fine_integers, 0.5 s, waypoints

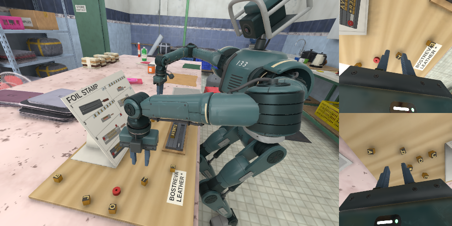R 435 -286 102, 1 0 -100, 46 89 0, 32. L 518 294 87, 0 0 -100, -98 18 0, 32. Base. Camera 476 671 480, -10 -87 -48, -99 9 6
43541,-28635,10154,7415,30465,10,3208,51826,29374,8695,-20104,24137,-30,3207,0,0,0

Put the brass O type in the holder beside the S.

43548,-28619,10118,7415,30465,4,3256,58395,41028,8191,-20884,23308,60,3207,-1,1,-1
